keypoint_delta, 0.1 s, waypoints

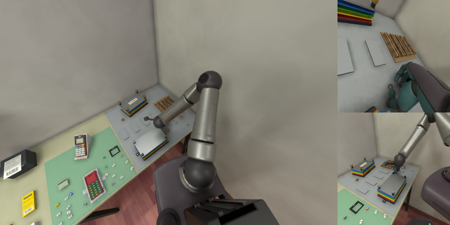R -43 776 476, 0 100 0, 23 0 97, 12, tips 17 28 106, 17 66 108, 7 43 74, -10 40 66, -22 39 60. Base. Camera 1638, 0 80 61, 100 0 0

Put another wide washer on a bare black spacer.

R500513500500499496502499504t500500500i500499500m500500500r500501499l500500500 B500500500
